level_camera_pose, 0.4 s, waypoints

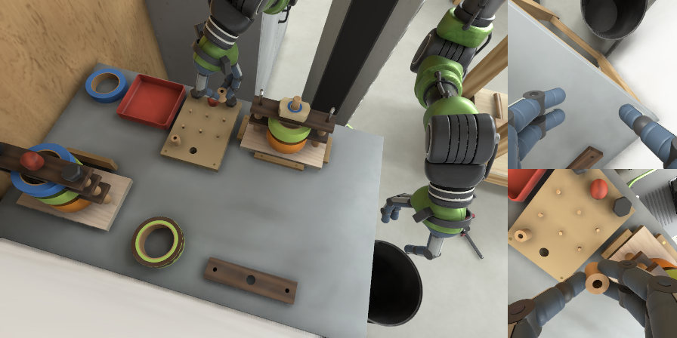R -46 522 434, 3 100 2, 83 -3 55, 9, tips 0 -12 144, 12 14 146, -12 14 147. L 333 561 128, -5 99 -11, 32 -8 -94, 52, tips 0 35 145, 12 -34 146, -12 -34 147. Base. Camera 1521, 5 91 42, 100 -6 0
R488630359503600502583497555009t500500500i500500500m500500500 L583640282495599489532492406052t500500500i500500500m500500500 B500500500

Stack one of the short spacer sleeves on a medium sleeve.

R508620360503600503570496571000t500517492i500484493m500483493 L583640282495599489532492406053t500499500
